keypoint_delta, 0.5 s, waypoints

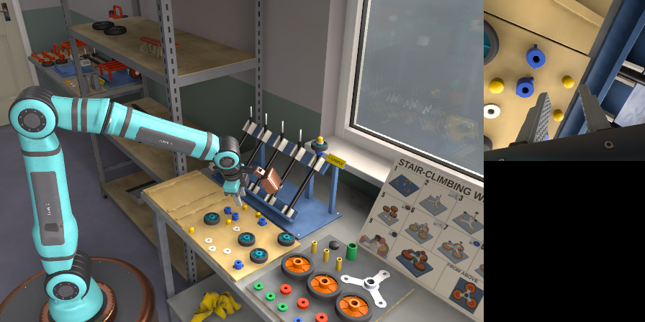R -21 854 1248, 18 95 25, 25 -29 92, 37. Base. Camera 924, -1 49 87, 100 2 0

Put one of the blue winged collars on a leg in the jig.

R475505530436496447478529432 B500500500
